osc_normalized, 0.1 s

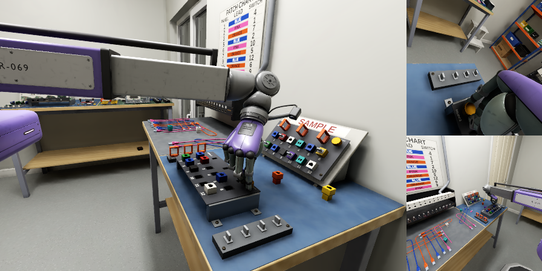R 681 -130 60, 0 0 -100, -70 -71 0, 2, tips 9 41 118, 25 65 123, 5 50 118, -8 28 68, -17 30 59. Base. Camera 488 -483 285, 23 93 -29, 97 -24 2

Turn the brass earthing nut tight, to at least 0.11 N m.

[0.000, 0.004, 0.001, 0.000, 0.000, 0.000, 1.00, 0.007, -0.008, 0.007, 0.000, 0.000, 0.000, -0.002, -0.014, -0.011, 0.000, 0.000, 0.000, 0.000, 0.000, 0.000, 0.000, 0.000, 0.000]
